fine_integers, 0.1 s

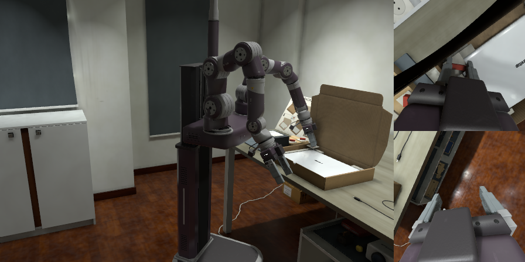R 369 -252 159, 56 -5 -83, -8 -100 1, 93. L 379 487 80, 40 3 -92, 9 -100 1, 34. Base. Camera 596 -1422 662, -44 85 -27, 89 46 1
36924,-25216,15937,29698,-1117,9186,9318,37948,48659,8039,-30605,-1386,-6436,3425,0,0,0

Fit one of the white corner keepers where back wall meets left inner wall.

36925,-25196,15940,29695,-1117,9186,9317,37807,48771,7904,-30535,-1382,-6445,2949,7,1,0
